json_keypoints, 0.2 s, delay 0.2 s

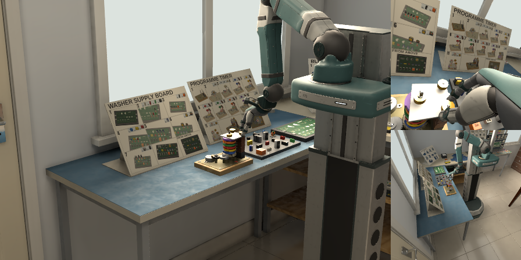R -12 -419 913, 27 -21 -94, -62 -79 0, 6, tips 23 32 127, 25 63 127, 6 43 74. Base. Camera 1664 1003 1625, -67 -68 -31, -71 70 -1
{"arm": {"points": [-44.2, -393.5, 1026.0, -3.7, -408.3, 913.2, -20.0, -429.0, 913.2], "thumb": [22.5, 31.8, 126.9], "index": [24.6, 62.9, 126.7], "middle": [6.2, 43.3, 74.0]}, "base": [0.0, 0.0, 0.000]}

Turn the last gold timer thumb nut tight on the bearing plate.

{"arm": {"points": [-40.4, -403.6, 1028.2, -4.9, -409.5, 912.7, -21.6, -434.9, 912.9], "thumb": [22.4, 28.1, 126.1], "index": [24.9, 66.8, 126.5], "middle": [6.1, 43.2, 74.1]}, "base": [-0.1, 0.0, 0.000]}
